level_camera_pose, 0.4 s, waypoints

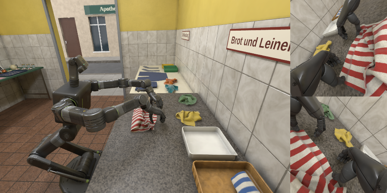R 66 572 851, 8 100 3, 95 -8 29, 46, tips 15 17 124, 21 77 126, 4 77 126, -12 78 122, -28 80 109. L 67 572 1023, 6 100 -6, -69 8 72, 46, tips 15 -16 124, 21 -77 125, 4 -78 126, -12 -78 122, -28 -80 109. Base. Camera 604, -1 41 91, 100 3 0
R517643463508600503595492529046t500500500i500500500m500500500r500500500l500500500 L517643506506600494431508572046t500500500i500500500m500500500r500500500l500500500 B500500500

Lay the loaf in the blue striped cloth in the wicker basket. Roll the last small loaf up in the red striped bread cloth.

R517646462509600502595491529046 L517646506506600494431508572046
